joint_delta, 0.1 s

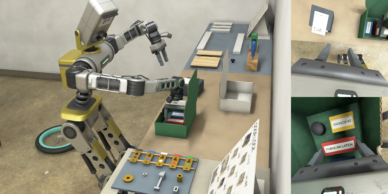R joints 86 4 -105 66 -94 88 -24, 491 -40 22, -1 -26 -96, -100 4 0, 94. L joints 103 73 -79 133 -87 92 -130, 367 251 238, 33 -6 -94, -17 -98 0, 55. Torso joints 375. Base. Camera 833 -1592 989, -27 85 -46, 96 28 -6

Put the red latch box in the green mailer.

R499502500499501500503515 L498421490444487531638497 B500500500
